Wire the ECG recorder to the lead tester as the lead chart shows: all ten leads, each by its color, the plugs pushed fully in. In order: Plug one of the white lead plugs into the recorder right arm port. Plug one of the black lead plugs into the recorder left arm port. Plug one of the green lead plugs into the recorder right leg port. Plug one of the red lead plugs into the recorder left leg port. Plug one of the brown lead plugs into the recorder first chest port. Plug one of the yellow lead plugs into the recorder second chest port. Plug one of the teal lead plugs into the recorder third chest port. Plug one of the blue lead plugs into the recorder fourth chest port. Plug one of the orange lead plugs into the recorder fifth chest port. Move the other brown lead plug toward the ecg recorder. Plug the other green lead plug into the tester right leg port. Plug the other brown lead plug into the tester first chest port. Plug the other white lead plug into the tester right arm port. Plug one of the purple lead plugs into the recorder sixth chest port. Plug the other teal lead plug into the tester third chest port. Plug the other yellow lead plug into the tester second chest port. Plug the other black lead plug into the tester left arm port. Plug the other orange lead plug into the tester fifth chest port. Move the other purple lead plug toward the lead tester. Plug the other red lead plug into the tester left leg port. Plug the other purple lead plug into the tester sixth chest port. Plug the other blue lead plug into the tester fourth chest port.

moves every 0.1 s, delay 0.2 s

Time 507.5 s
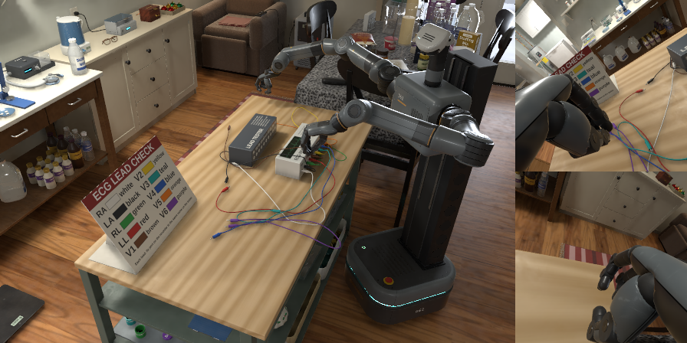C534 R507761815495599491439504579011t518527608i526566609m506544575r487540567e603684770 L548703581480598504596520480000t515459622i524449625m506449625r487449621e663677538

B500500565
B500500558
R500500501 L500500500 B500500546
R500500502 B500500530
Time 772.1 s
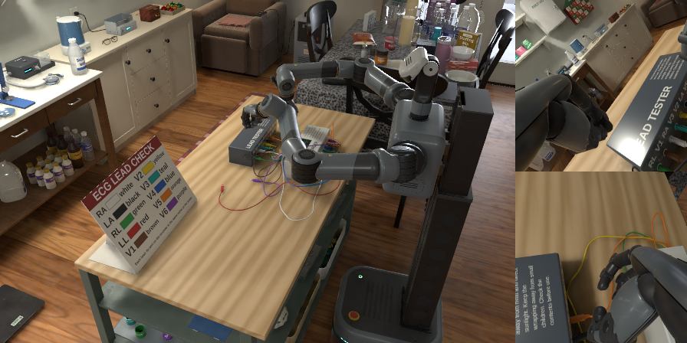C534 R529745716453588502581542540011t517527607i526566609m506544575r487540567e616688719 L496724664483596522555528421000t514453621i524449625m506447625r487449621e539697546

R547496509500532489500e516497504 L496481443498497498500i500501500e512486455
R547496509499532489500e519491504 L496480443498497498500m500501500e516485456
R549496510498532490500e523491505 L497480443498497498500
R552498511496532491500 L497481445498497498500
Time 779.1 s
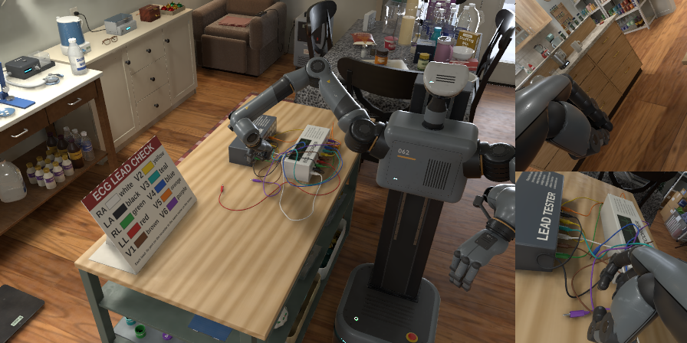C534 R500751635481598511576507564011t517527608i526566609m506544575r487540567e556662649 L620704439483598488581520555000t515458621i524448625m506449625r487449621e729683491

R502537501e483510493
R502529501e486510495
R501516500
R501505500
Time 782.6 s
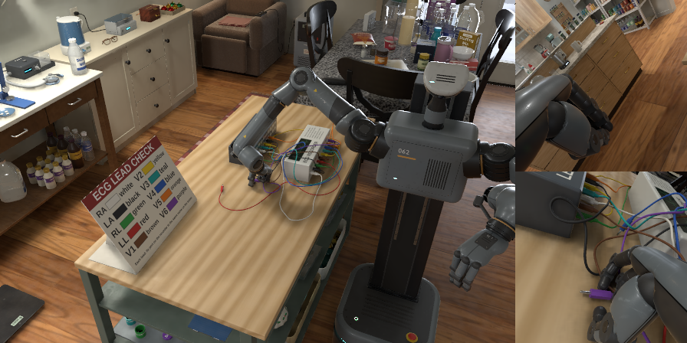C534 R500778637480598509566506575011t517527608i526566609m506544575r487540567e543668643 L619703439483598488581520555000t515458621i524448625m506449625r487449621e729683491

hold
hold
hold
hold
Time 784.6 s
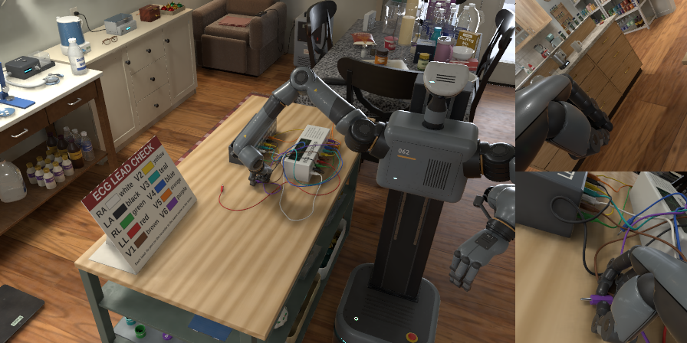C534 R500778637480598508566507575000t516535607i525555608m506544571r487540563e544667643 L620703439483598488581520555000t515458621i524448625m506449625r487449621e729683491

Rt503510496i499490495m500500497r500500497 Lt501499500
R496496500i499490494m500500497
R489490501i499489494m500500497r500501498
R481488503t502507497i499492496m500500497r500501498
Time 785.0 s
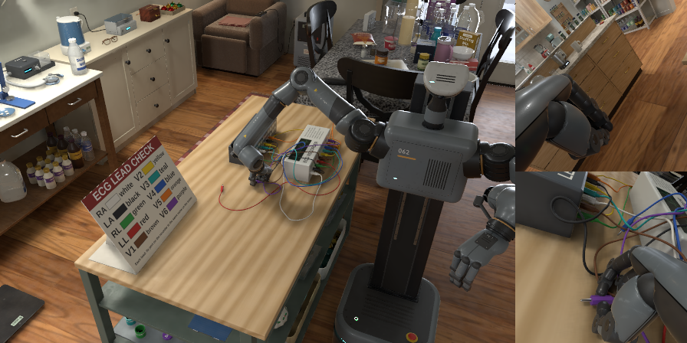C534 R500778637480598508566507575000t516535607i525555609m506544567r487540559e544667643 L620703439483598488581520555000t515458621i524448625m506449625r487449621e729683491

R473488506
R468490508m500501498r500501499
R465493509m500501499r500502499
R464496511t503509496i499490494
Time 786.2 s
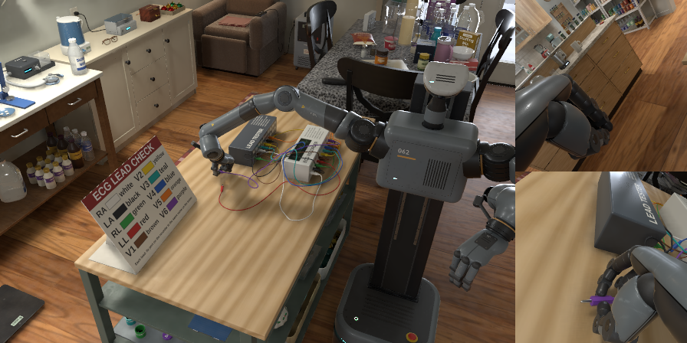C534 R460773649481598508566507575000t515535607i525555609m506545563r486543556e528678628 L619703439483598488581520555000t515458621i524448625m506449625r487449621e729683491

hold
Ri499485490
Rt504511495i499489493
Rt504507497i499492496
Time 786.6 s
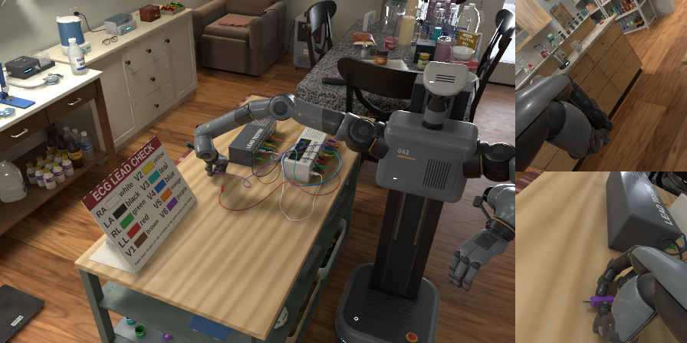C534 R455775650480598508566507575000t515536607i525554609m506545563r486543556e525683623 L619704439483598488581520555000t515458621i524448625m506449625r487449621e729683491

hold
R500502500
R500504500
R500506500
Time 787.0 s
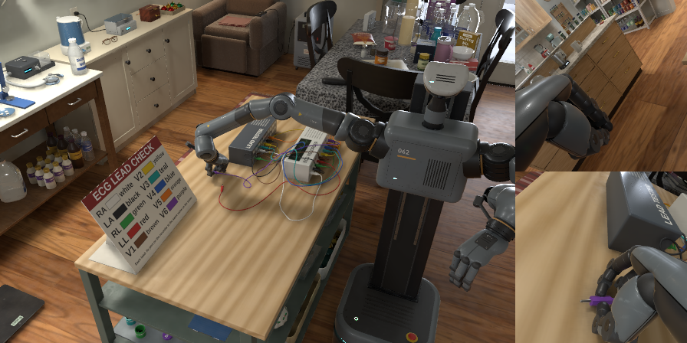C534 R455775650480598508566507575000t516535608i525555610m506545563r486543556e525683624 L619703439483598488581520555000t515458621i524448625m506449625r487449621e729683491

R500506500
R501505500
R501505501
R501506500
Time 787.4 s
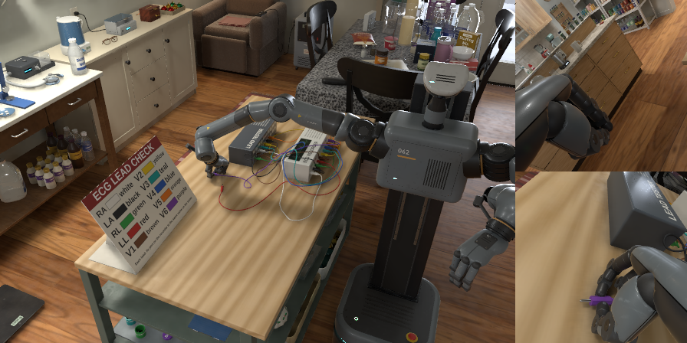C534 R455777650480598508566507575000t516535608i525555610m506545563r486543556e524684623 L619703439483598488581520555000t515458621i524448625m506449625r487449621e729683491

R500499500t503510495i499491494
hold
hold
hold
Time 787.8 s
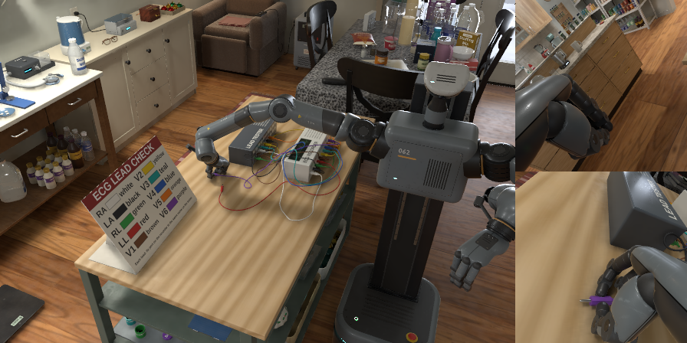C534 R455777650480598508566507575000t516534607i525554609m506545563r486543556e524685622 L620704439483598488581520555000t515458621i524448625m506449625r487449621e729683491

hold
hold
Rt502506498i500494497
Rt500501500i500499500
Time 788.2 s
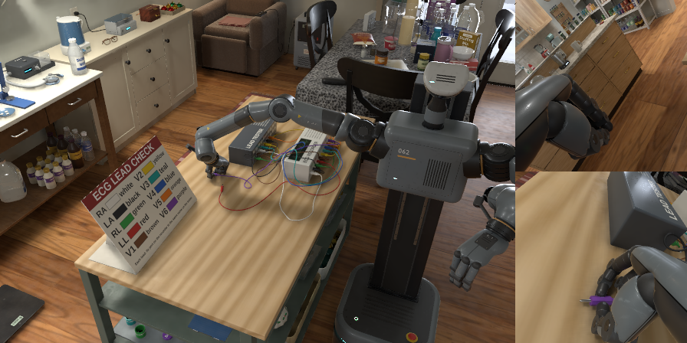C534 R455778650480598508566507575000t516534607i525554609m506545563r486543556e524685623 L620704439483598488581520555000t515458621i524448625m506449625r487449621e729683491

Rt500499500i500501500
Rt500498500i500501500
Rt500498499i500502499
Rt500498499i500502499
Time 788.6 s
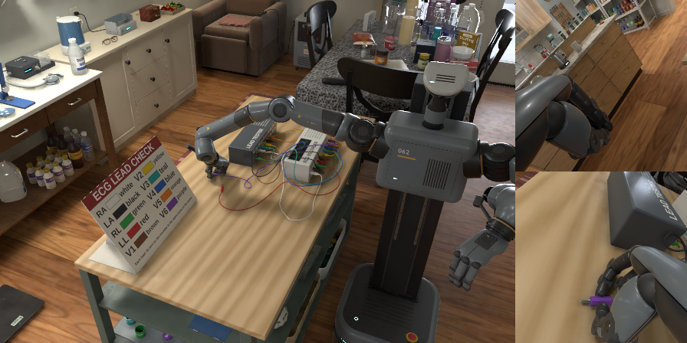C534 R455778650480598508566507575001t515533608i525556610m506545563r486543556e524684623 L619703439483598488581520555000t515458621i524448625m506449625r487449621e729683491

Rt501493500i501510499m500499503r500499503
Ri501509500m500498507r500498506
Rt501497500m500499508r500497506
Rt501500500i500502500m500499507r500498506
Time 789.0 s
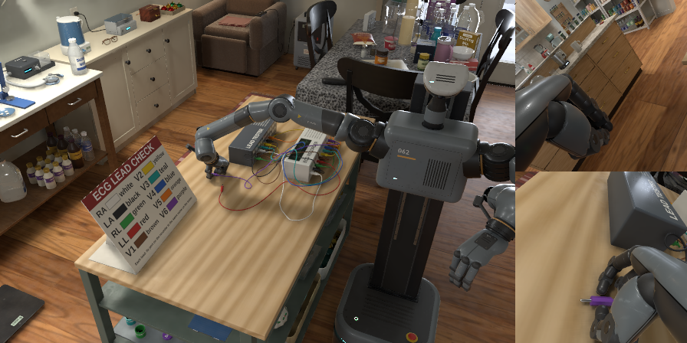C534 R455778650480598508566507575009t516528607i525562609m506544565r487542558e524684623 L619703439483598488581520555000t515458621i524448625m506449625r487449621e729683491

Rm500500505r500499505
hold
Rm500501502
hold
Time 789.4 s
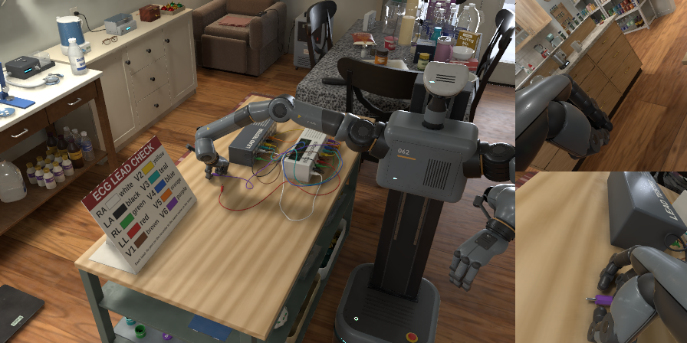C534 R455778650480598508566507575011t517527607i526566609m506543573r487540565e524684623 L619703439483598488581520555000t515458621i524448625m506449625r487449621e729683491

hold
R500499500
R501494499
R502483495500502500500
R503474488500507501500
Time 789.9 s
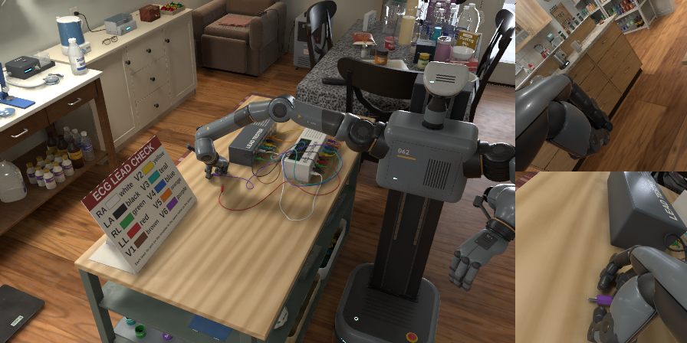C534 R455777650480598508566507575012t517527607i526566609m506544575r487540566e524684623 L619703439483598488581520555000t515458621i524448625m506449625r487449621e729683491

R506474479501517502500
R507478473502526502500
R507484470502530502500
R507490469503531502500
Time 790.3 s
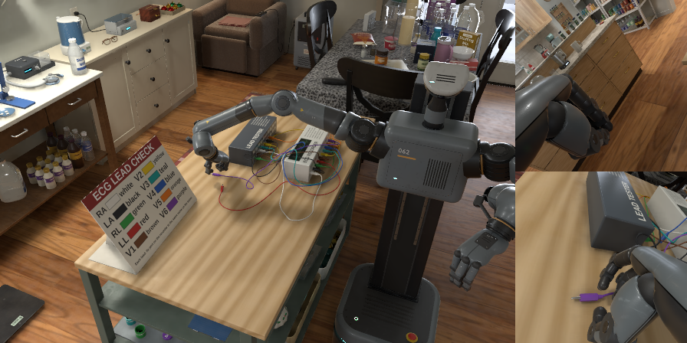C534 R458767644480597512578508562012t517527607i526566609m506544575r487540566e526681625 L620703439483598488581520555000t515458621i524448625m506449625r487449621e729683491

R508494469503531502500
R508500469503531502500
R507509471503530501500
R505518476502526500500
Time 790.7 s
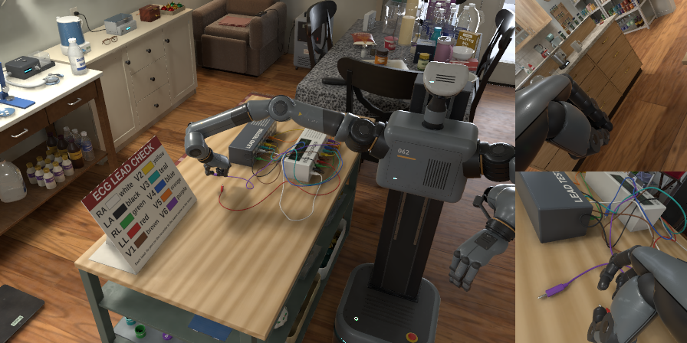C534 R461763631485596525597510521012t517527607i526566609m506544575r487540566e523684620 L619703439483598488581520555000t515458621i524448625m506449625r487449621e729683491

R503523486501520500500
R502521494501513501500
R501511499
R500503500500501500500
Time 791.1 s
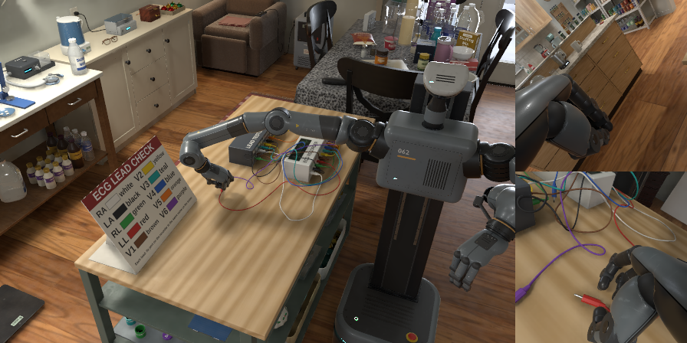C534 R463770623495595532599510487012t517527607i526566609m506544575r487540566e520693614 L619704439483598488581520555000t515458621i524448625m506449625r487449621e729683491

R500499500
hold
R500500500
hold
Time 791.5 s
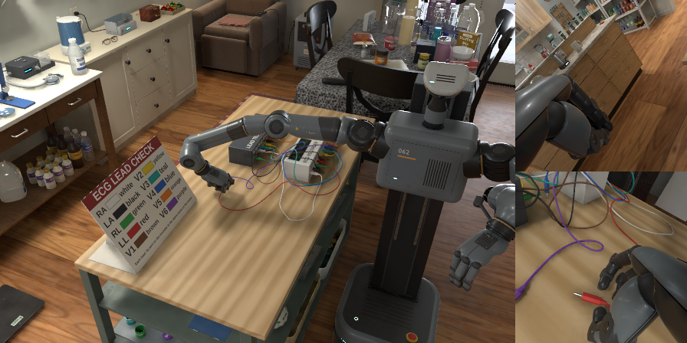C534 R463772622495594532598510484012t517527607i526566609m506544575r487540566e520696613 L619704439483598488581520555000t515458621i524448625m506449625r487449621e729683491

R502501501
R503502501500501500500
R503503501499502500500
R504504501
R504505501500501500500
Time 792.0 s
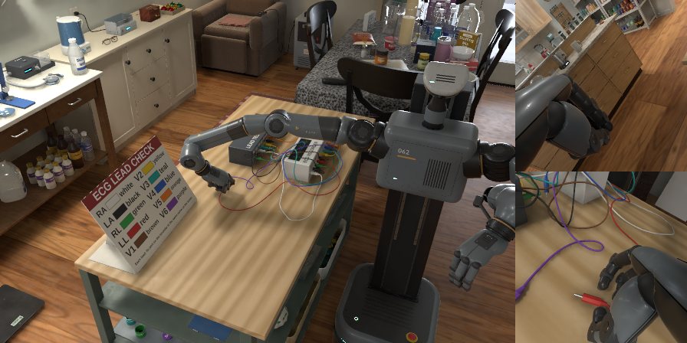C534 R464773623496595532598510483012t517527607i526566609m506544575r487540566e520695613 L619703439483598488581520555000t515458621i524448625m506449625r487449621e729683491

R502505500
R501505500
R500505500
R500506500
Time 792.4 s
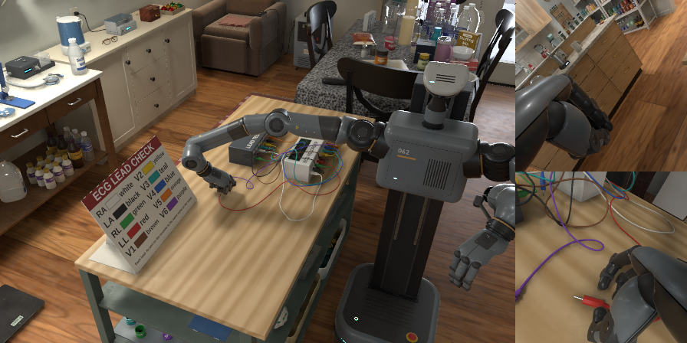C534 R465775623496595532598510482012t517527607i526566609m506544575r487540566e520695614 L619703439483598488581520555000t515458621i524448625m506449625r487449621e729683491

R500506500
R500505500
R500505500
R500505500
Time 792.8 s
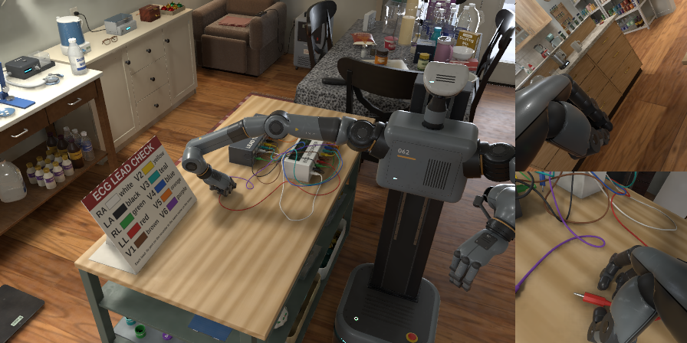C534 R465777623496595532598510482012t517527607i526566609m506544575r487540566e520697614 L619703439483598488581520555000t515458621i524448625m506449625r487449621e729683491

R500499500i500500501
hold
hold
hold
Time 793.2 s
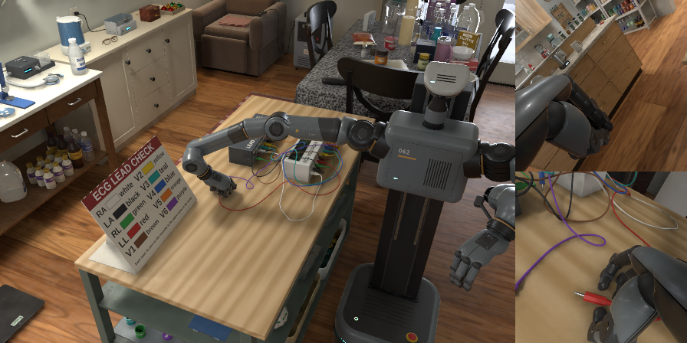C534 R465778623496595532598510482011t517527607i526565608m506544575r487540566e520697613 L620703439483598488581520555000t515458621i524448625m506449625r487449621e729683491

hold
hold
Rt500503500i500496500
Rt500505500i499495500
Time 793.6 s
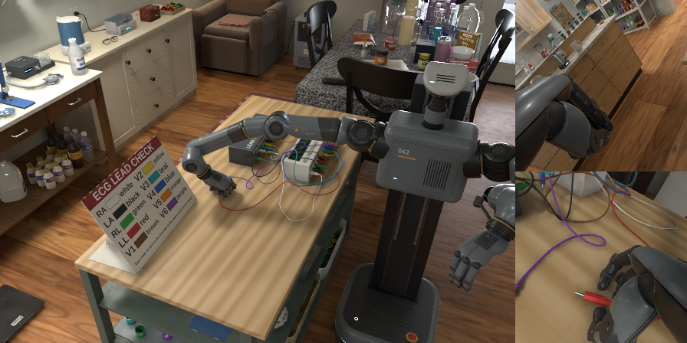C534 R465778623496595532598510482012t517527607i526566609m506544575r487540566e520697613 L620704439483598488581520555000t515458621i524448625m506449625r487449621e729683491

Ri499495500
Ri499495500
Ri499495500
Rt500501500i499495500
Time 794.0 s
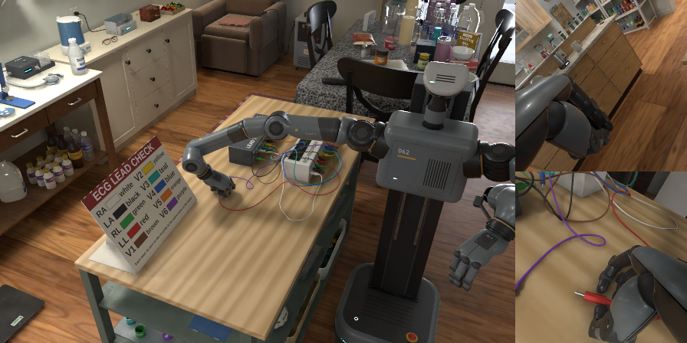C534 R465778623496595532598510482005t517531607i525561609m506544575r487540566e520697613 L619703439483598488581520555000t515458621i524448625m506449625r487449621e729683491

R500501500t500502500i499495499
Rt500499500i500499499
Rt501506497i500495496m500500499r500500499
Rt502512494i499490493m500500497r500500497
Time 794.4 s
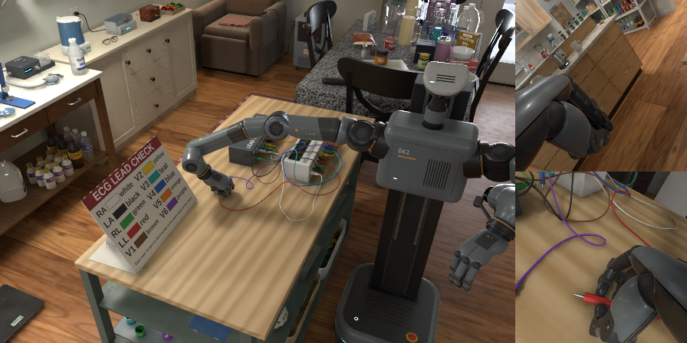C534 R465778623496595532598510482001t517532608i525555609m506544575r487540566e520697613 L619703439483598488581520555000t515458621i524448625m506449625r487449621e729683491

R500501501t503516492i499486491
Ri499487492m500500497r500500497
Rt503513495i499488494m500500497r500500497
Rt502508497i499492496m500500497
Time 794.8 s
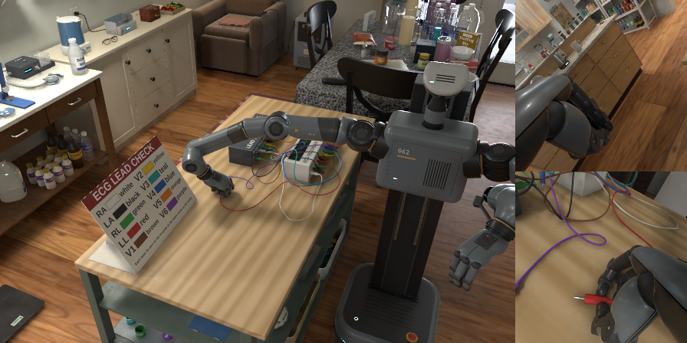C534 R465778623496595532598510482000t516534606i525554608m506544572r487540563e520697613 L619704439483598488581520555000t515458621i524448625m506449625r487449621e729683491

Rt502506498i499494497m500500497r500500497
R500497499t503509496i499492495m500500497
R503486496500499500500t503507497i500493496m500500497r500501497
R505474492500496501500t503506498i500494497m500500497
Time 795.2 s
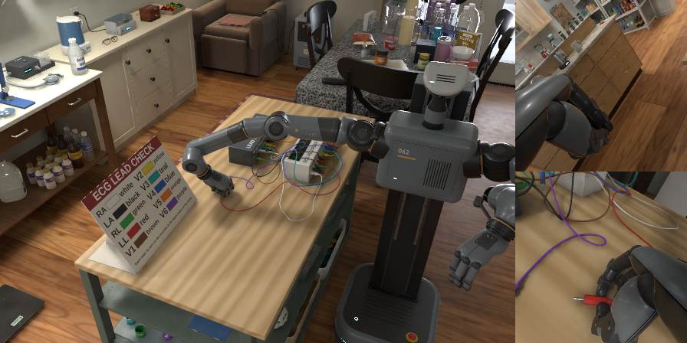C534 R465778623496595532598510482000t516534607i525554608m506544568r487540560e520697613 L619704439483598488581520555000t515458621i524448625m506449625r487449621e729683491

R508468489500487503500m500500497r500501498
R511467486499479504500t502508497i499492496r500501499
R512468484498473505500t502510495i499491494m500501498r500501499
R513470483497469505500t503512494i499489493r500502499
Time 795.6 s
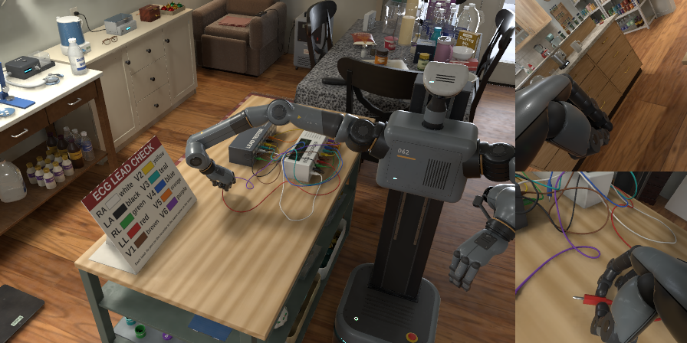C534 R468767619489595531599513495000t517533607i525554609m506544564r487541557e522686618 L619704439483598488581520555000t515458621i524448625m506449625r487449621e729683491

R513473483497468504500t504513494i499488492
R514474483497468504500t504515493i499487491
R514476481496468504500i499486490
R515477480495468503500t504517492i499485490
